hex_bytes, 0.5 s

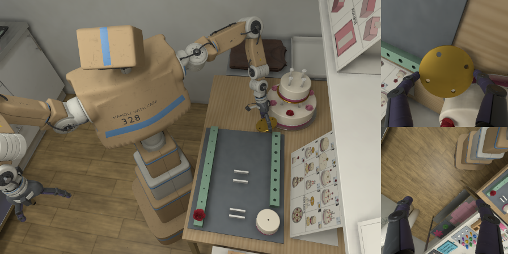R -556 835 329, 0 100 0, 88 0 48, 126, tips 0 -74 146, 0 74 147. L 263 1251 895, 21 93 -30, -13 33 93, 107, tips 0 67 146, 0 -57 147. Base. Camera 1322, -9 81 58, 99 11 0

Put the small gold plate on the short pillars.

80080080080080080000080080080080080080083C7C57D380080080044A800800800800800800800800800
